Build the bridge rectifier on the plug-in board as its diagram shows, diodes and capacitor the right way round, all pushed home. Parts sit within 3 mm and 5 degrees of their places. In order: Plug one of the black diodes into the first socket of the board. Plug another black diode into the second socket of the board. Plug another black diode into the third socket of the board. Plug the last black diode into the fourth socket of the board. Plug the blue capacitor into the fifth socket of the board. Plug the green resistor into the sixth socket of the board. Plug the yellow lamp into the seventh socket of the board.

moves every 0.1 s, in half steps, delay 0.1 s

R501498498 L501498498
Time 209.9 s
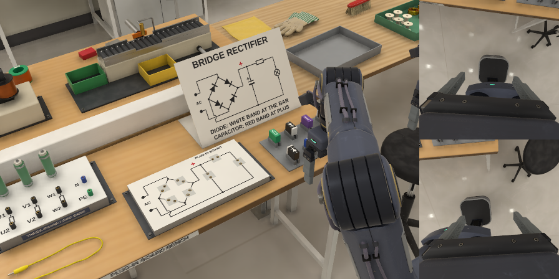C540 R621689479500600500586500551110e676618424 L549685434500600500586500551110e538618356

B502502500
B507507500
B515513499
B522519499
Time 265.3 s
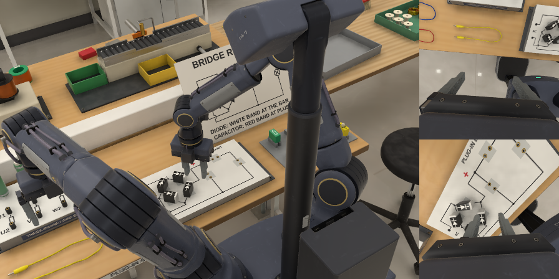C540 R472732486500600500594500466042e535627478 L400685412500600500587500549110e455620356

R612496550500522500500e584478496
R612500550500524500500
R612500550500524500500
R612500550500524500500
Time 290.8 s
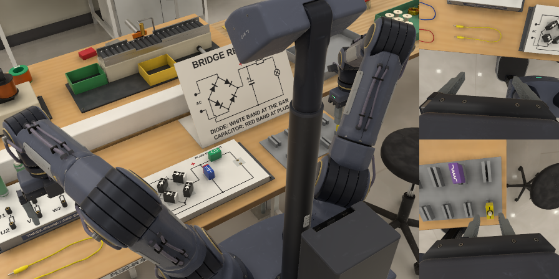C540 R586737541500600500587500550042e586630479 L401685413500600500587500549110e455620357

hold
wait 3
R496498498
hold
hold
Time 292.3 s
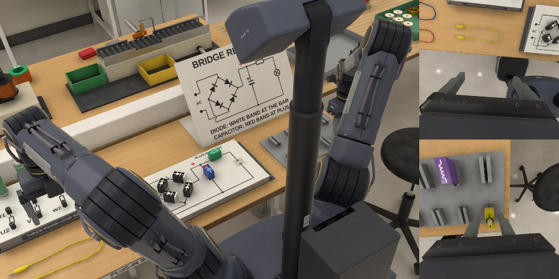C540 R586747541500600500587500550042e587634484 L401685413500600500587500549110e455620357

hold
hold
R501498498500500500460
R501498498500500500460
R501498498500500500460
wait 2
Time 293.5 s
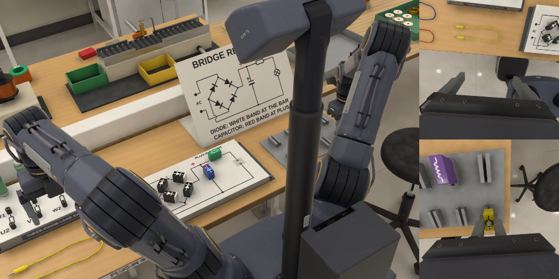C540 R586748541500600500587500550019e587635485 L401685413500600500587500549110e455620357

R501472498
R501456498
R501446498
R499464497
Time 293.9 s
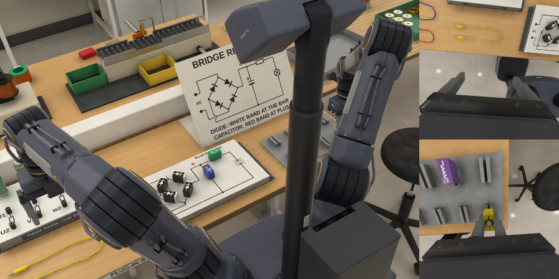C540 R586743541500600500587500550019e586632482 L401685413500600500587500549110e455620357

hold
R501498498
hold
hold
hold
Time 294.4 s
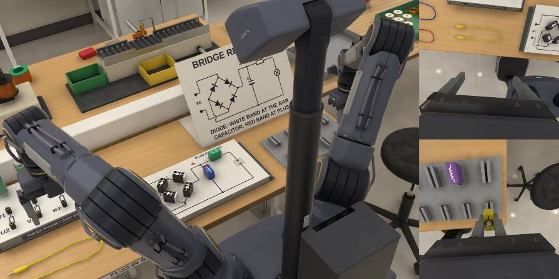C540 R586738541500600500587500550019e586631480 L401685413500600500587500549110e455620357

R499486497
R495472497
R478462491
R459464484
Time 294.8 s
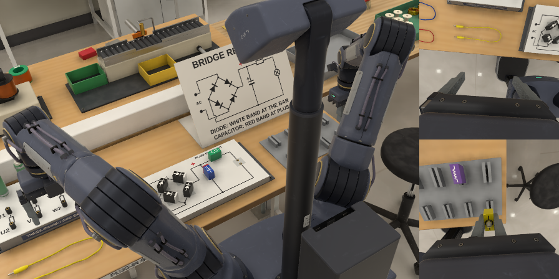C540 R585734541500600500587500549019e586630478 L401685413500600500587500549110e455620357

R438474477
R419484470
R402492464
R394496462
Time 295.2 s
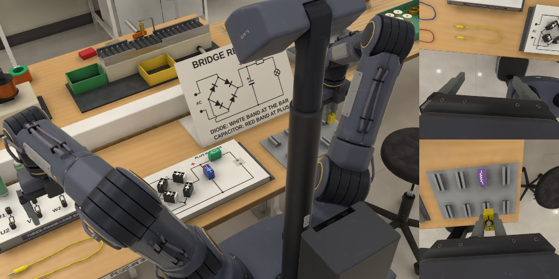C540 R567729535500600500587500549019e582625473 L401685413500600500587500549110e455620357

R389498459e487496498
R390500460
R389500459
R390498460
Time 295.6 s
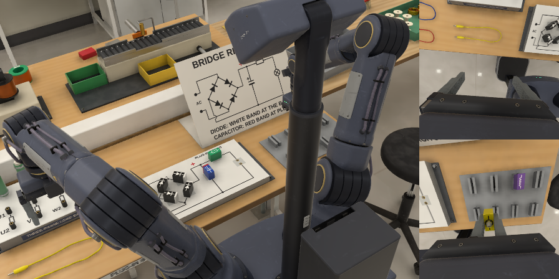C540 R542729526500600500587500549019e577624474 L401685413500600500587500549110e455620357

R391498458
R390500460
R398500464
R402500464
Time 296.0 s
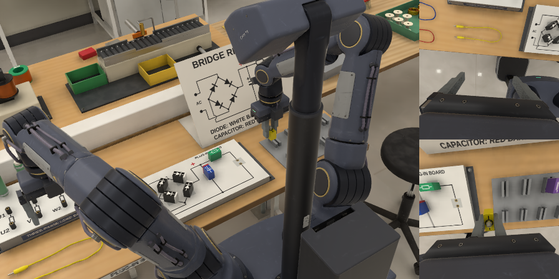C540 R521729519501600500587500550019e571625477 L401685413500600500587500549110e455620357

R416502468
R429508472
R443518479
R462526486
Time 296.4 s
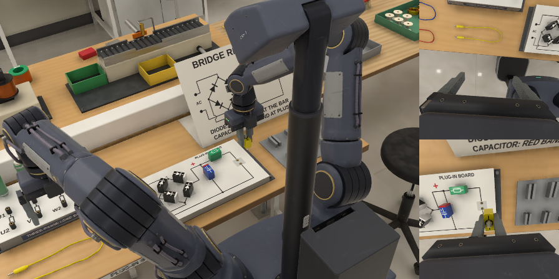C540 R502732512501600500587500550019e559627484 L400685413500600500587500549110e455620356

R480528490
R495524496
R501512498
hold
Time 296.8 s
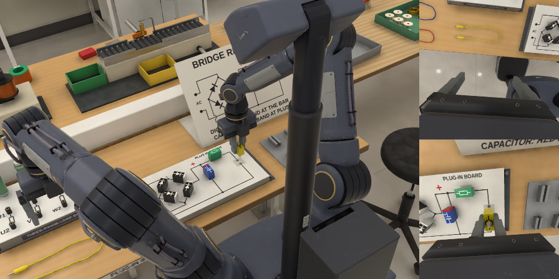C540 R499737511500600500587500549019e555629486 L400685412500600500587500549110e455620356

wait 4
R503498499
hold
R503500499
hold
hold
R503512499
R503524499
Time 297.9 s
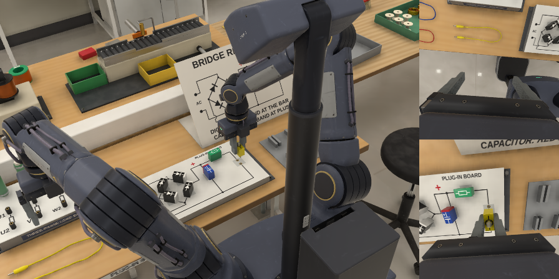C540 R499737511500600500587500550019e555630487 L400685412500600500587500549110e455620356

R500524500
R501520498
R503514499
R503510499
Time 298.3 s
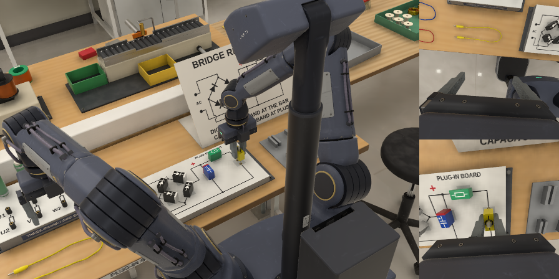C540 R499742511500600500587500550019e553631489 L400685413500600500587500549110e455620356

R503510499
R501510498
R501508498
hold
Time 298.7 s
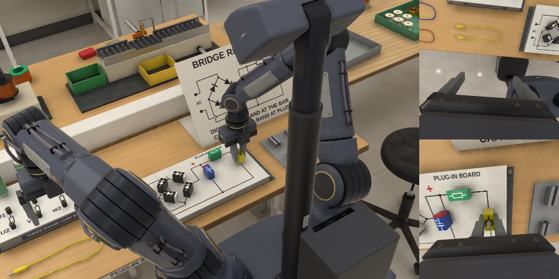C540 R499744511500600500587500550019e552632490 L400685412500600500587500549110e455620356

hold
R503512499
R503522499
R503524499
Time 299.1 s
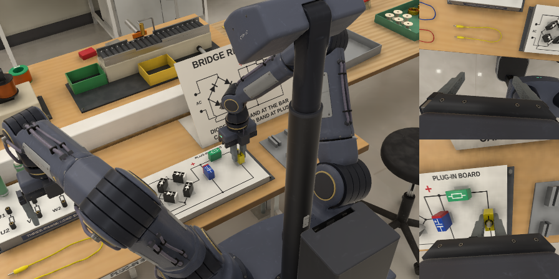C540 R499745511500600500587500550019e551633490 L400685412500600500587500549110e455620357

R503524499
hold
hold
hold
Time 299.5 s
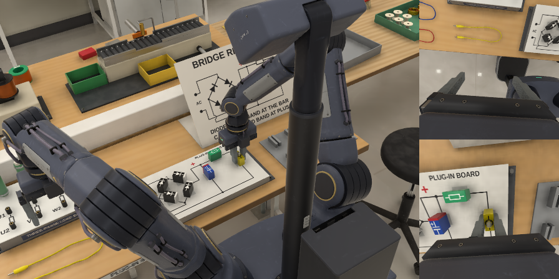C540 R499747511500600500587500550019e550633491 L401685412500600500587500549110e455620357

R503504499
R504496497
R504492497
hold
hold
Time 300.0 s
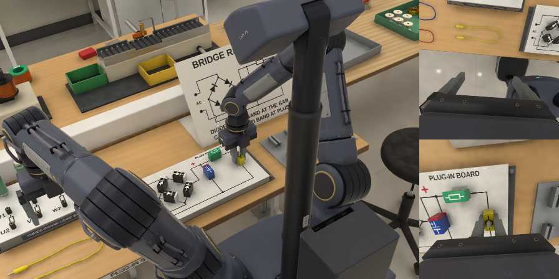C540 R499747511500600500587500550019e551633491 L400685413500600500587500549110e455620357

hold
R503492499500500500523
hold
hold
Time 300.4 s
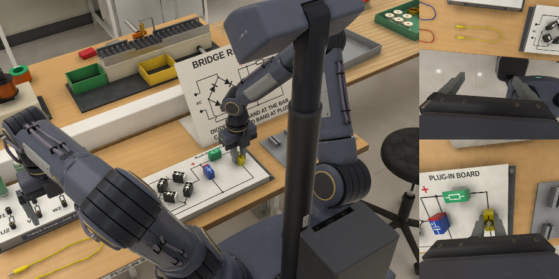C540 R499747511500600500587500550023e551633491 L400685413500600500587500549110e455620356

hold
hold
R501500498
R501498498
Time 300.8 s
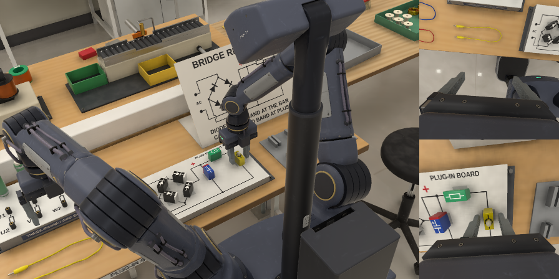C540 R499746511500600500587500549042e551633490 L400685413500600500587500549110e455620356

R501486498
R501472498
R503456499
R504442500e527484480
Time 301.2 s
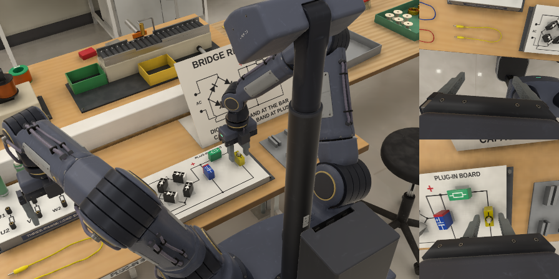C540 R499741511500600500587500550042e554630488 L400685413500600500587500549110e455620356

R509430500e535480473
R521420502e540476464
R547420505
R573434506
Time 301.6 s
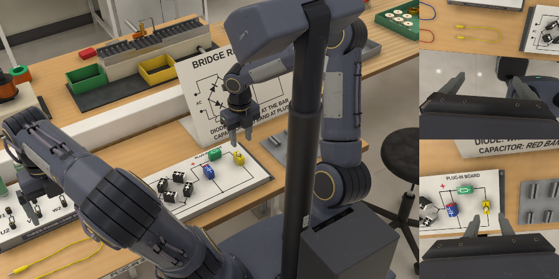C540 R502726512500600500587500550042e560627482 L400685412500600500587500549110e455620356

R590460508
R593486510
R589498510
R576500508
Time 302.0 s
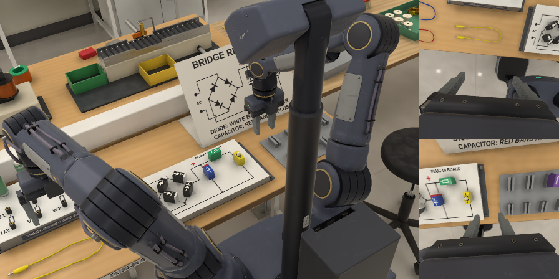C540 R524719514499600500587501550042e575621469 L401685413500600500587500549110e455620357

R562498506
R551498505
R540500504
R528500502
